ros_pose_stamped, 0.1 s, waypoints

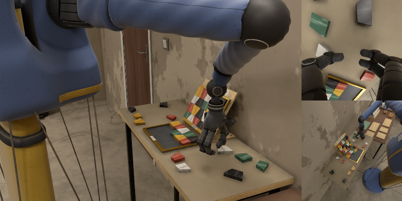R 479 -469 60, 0 0 -100, -100 -7 0, 41, tips 0 -32 158, 15 31 161, -15 31 161. Base. Camera -413 -1161 669, 60 73 -33, 76 -64 -4
pose: {position: {x: 0.4792, y: -0.4689, z: 0.0596}, orientation: {x: 0.731, y: -0.682, z: -0.002, w: 0.001}}
gripper: {position: 0.0405}
thumb: {thumb_x: 0.0000, thumb_y: -0.0321, thumb_z: 0.1582}
index: {index_x: 0.0152, index_y: 0.0309, index_z: 0.1606}
middle: {middle_x: -0.0152, middle_y: 0.0309, middle_z: 0.1605}
base: {forward: 0.0000, left: 0.0000, turn_left: 0.000}

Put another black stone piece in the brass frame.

pose: {position: {x: 0.4595, y: -0.5699, z: 0.0596}, orientation: {x: 0.778, y: -0.628, z: 0.001, w: 0.000}}
thumb: {thumb_x: 0.0000, thumb_y: -0.0316, thumb_z: 0.1584}
base: {forward: 0.0000, left: -0.0001, turn_left: -0.001}
